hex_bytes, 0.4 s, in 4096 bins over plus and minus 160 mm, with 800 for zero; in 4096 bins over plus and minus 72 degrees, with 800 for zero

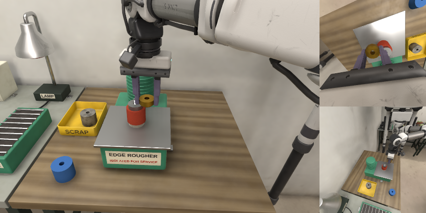R -27 274 449, 0 100 0, -99 0 11, 36. Base. Camera 480, 1 55 84, 100 -2 0

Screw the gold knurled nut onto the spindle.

6A498177D800800800FF0800800800
